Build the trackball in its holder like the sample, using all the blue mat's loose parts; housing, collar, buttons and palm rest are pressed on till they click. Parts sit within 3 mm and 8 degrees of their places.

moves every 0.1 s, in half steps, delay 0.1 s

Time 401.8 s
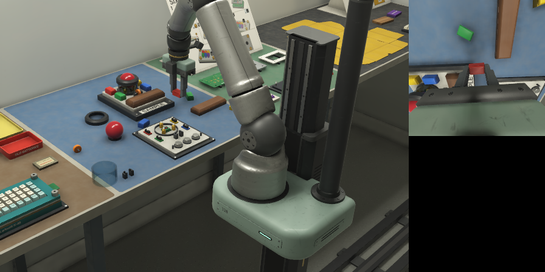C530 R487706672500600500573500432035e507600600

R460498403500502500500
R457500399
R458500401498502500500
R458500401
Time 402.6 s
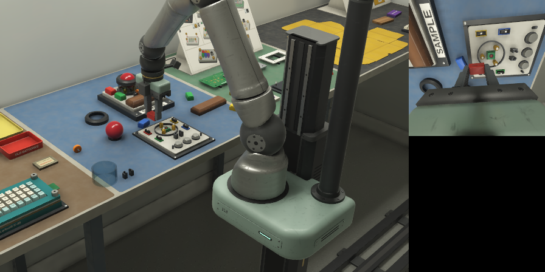C530 R469706630500600500571500430035e509589575

R485516464
R491516481
R496510493
hold
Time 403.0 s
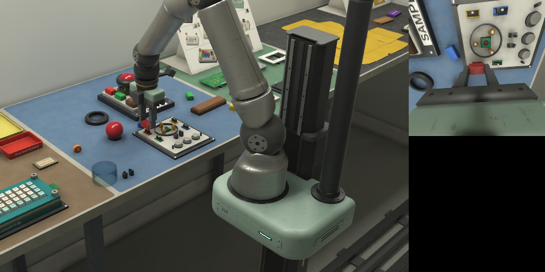C530 R466709623500600499571500429035e508588572

hold
hold
R502506500
R502512500502502500500
R500514500e496504507
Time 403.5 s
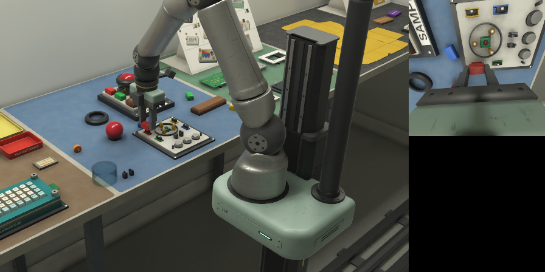C530 R466710623500600500571500429035e507589572

R500514500500500500500
R500512500
R500508498
R500506500
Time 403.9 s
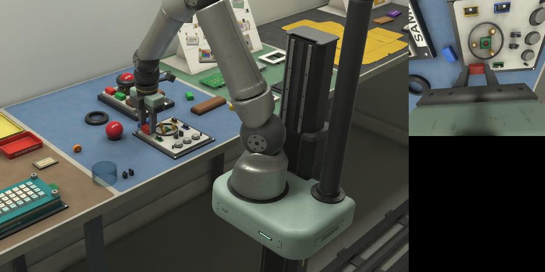C530 R466713623500600500570500429035e506590574

R500506500
hold
R500506500
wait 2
R498504500
hold
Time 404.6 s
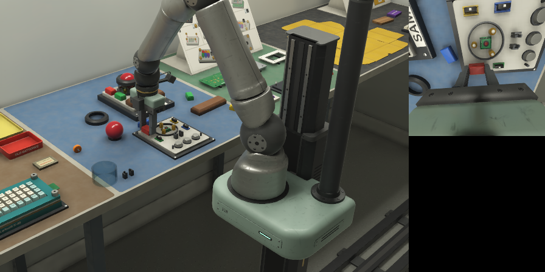C530 R466714623499600500570500429035e506590574

R499504502
R499500502
R500500500
R500502500
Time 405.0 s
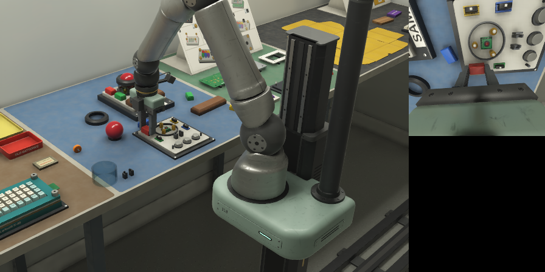C530 R466714623500600500570500429035e505590574

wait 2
R500508500
R500516500
R500524500
R500528500
R500530500
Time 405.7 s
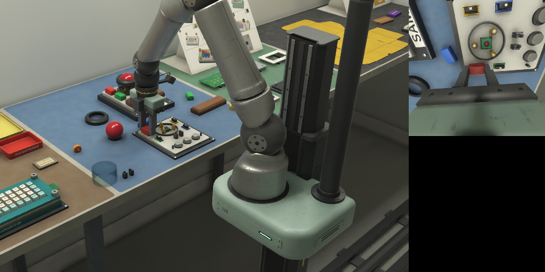C530 R466715623500600500570500429035e505590574

hold
R500524500
R500518500
R500512500
R500508500
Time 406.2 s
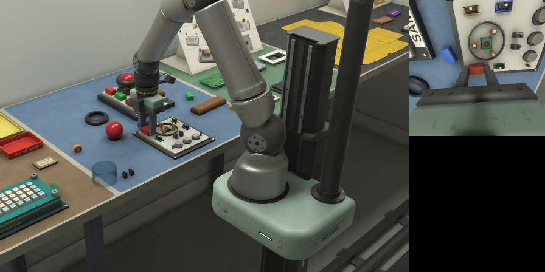C530 R466715623500600500570500429035e505590574

hold
hold
R500500500
hold
hold
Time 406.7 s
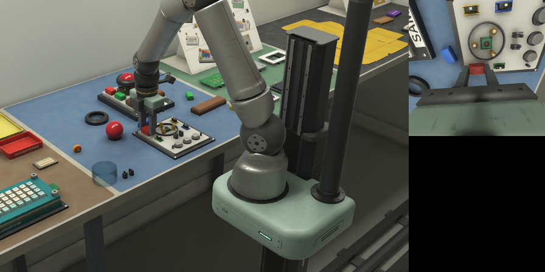C530 R466715623500600500570500429035e505590574

hold
R500500500500500500510
hold
hold
hold
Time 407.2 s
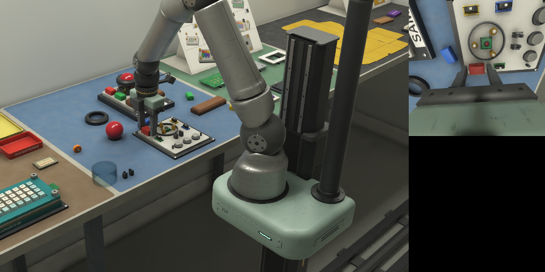C530 R466715623500600500570500429045e505590574

hold
R500496500
R500486500
R500476502
R503470503
R510472508500498500500
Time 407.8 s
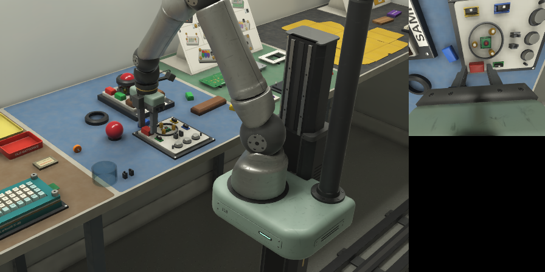C530 R466712623500600500570500429045e507589573

R522480515
R540490528500496498500
R557498540500492500500
R572502553500490500500
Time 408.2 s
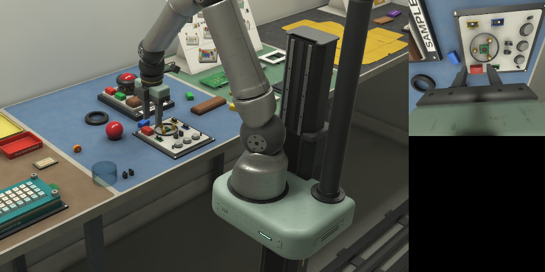C530 R471707627500600500572500430045e511587573

R582502558500490500500
R587504561500490500500
R589506563500490500500
R591506562500490498500
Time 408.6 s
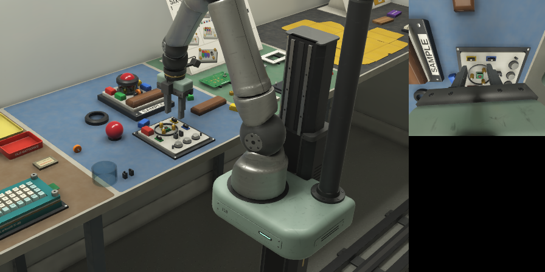C530 R489707639499600500577500436045e516587579

R591506562500490498500
R590506565502488500500
R588506565502488500500e525512545
R587506563500490500500
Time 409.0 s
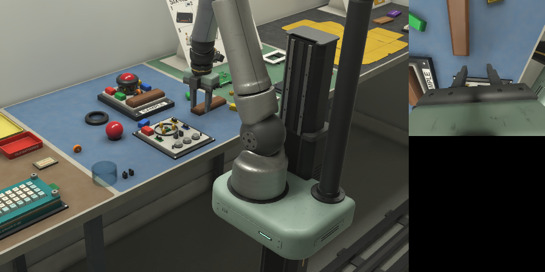C530 R509709653500600500582500443045e519589587

R587506561500490500500
R579506555500490500500
R567504548500492500500
R552504537502494500500
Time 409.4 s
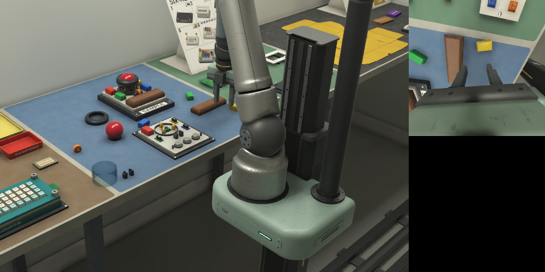C530 R528710667500600499586500450045e525592598

R535504525502496500500
R518502514
R508502506500498498500
R502500501
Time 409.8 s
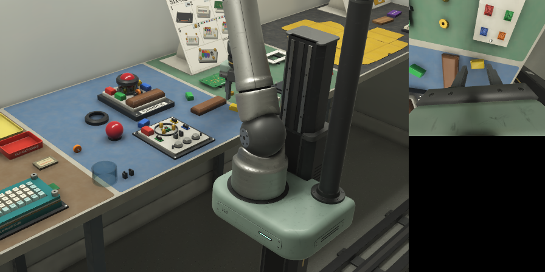C530 R536711673499600500588500452045e527595603

R500500500500500500500
hold
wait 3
R500500498
hold
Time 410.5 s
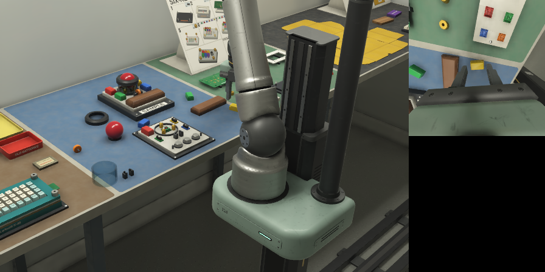C530 R537711673500600500588500453045e527595604

hold
R498510499500502500504
R499520496
R499526496500502500500
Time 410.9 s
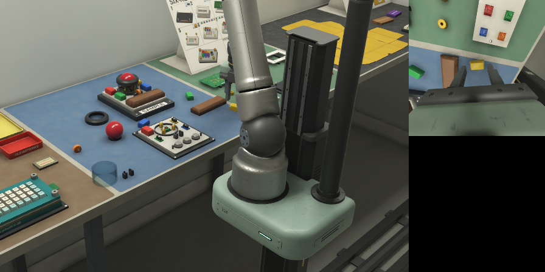C530 R536712672500600500588500452049e527595604

R500526498
R500520498
R500512500
hold
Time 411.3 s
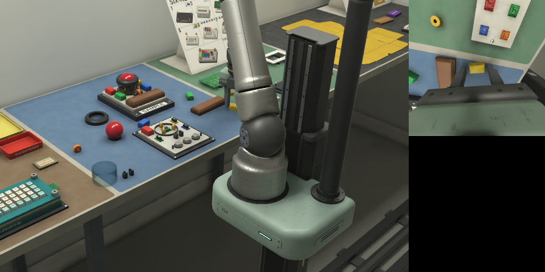C530 R536717672500600500587500452049e526597606

hold
hold
R500500500500500500460
R500500500500500500460
R500500500500500500460
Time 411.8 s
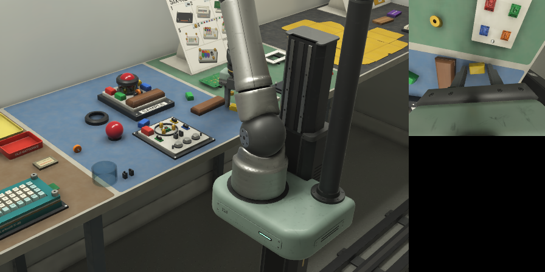C530 R536717672500600500587500452035e526597607

R500500500500500500490
R500498500500500500490
R500492498500500500490
R495484497500502500500
R483476490500504500500
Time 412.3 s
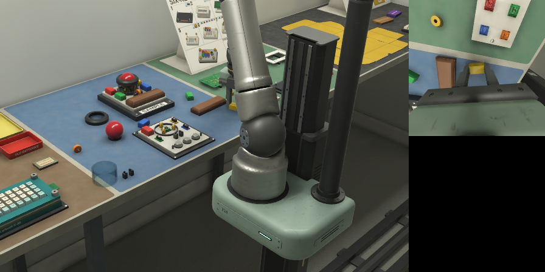C530 R536716672500600500587500451035e526597606

R466470479500504500500
R443468467500508500500
R426472456500512500500
R414484449500514500500
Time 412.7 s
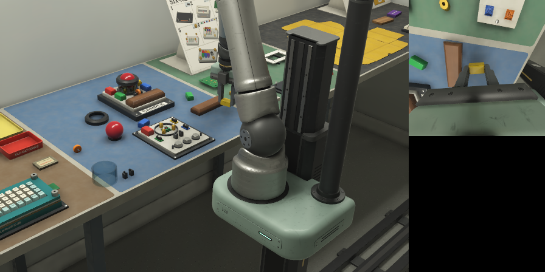C530 R526710666500600500585500447035e524593599

R409494446500514500500
R406500444498516500500e478490462
R406502444498516500500e479492466
R409502446500514500500e476496469
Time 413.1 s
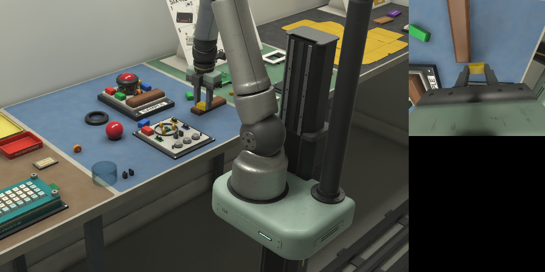C530 R506708654500600500578500437035e519590589

R414504449500512500500
R430504457500512500500
R447504469500510500500
R469502481
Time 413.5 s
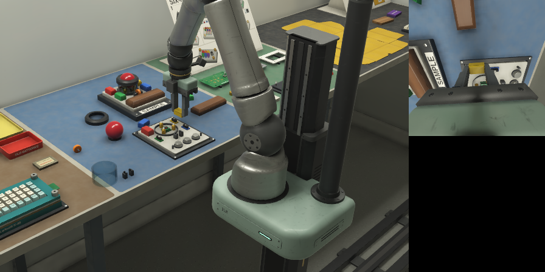C530 R489709644501600500571499430035e513589582

R486502491499502502500
R495500497
R498500500
hold
hold
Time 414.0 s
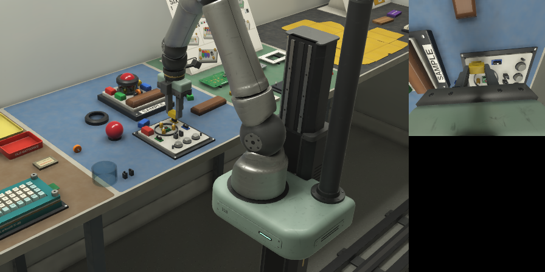C530 R486710642500600499570500429035e512589581

R500504502
R500510502
R500514500
R500514500
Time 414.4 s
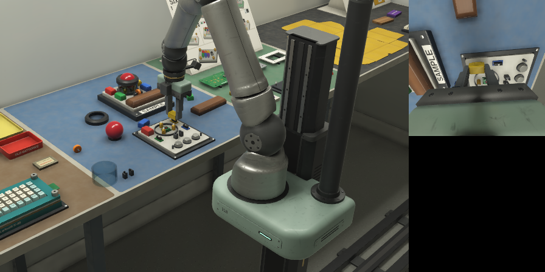C530 R486711642500600500570500429035e511590581

R500512500
R500508500
R500506500
R500506500
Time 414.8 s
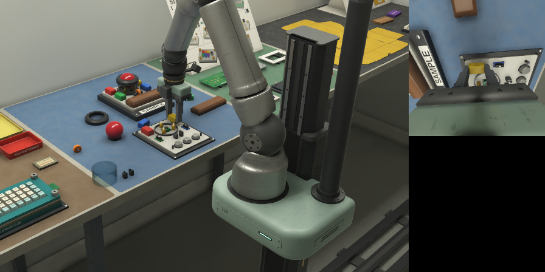C530 R486713642500600500570500429035e510591583

R500504500
R500504500
hold
hold
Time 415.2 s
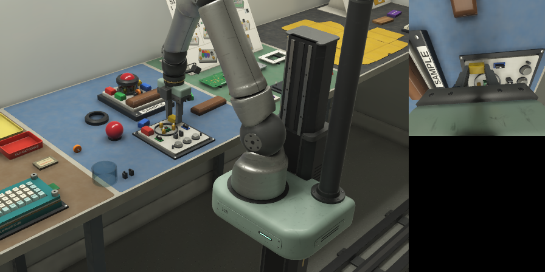C530 R486714642500600500570500429035e509591583

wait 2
R500508500
R500514500
R500522500
R500530500
hold
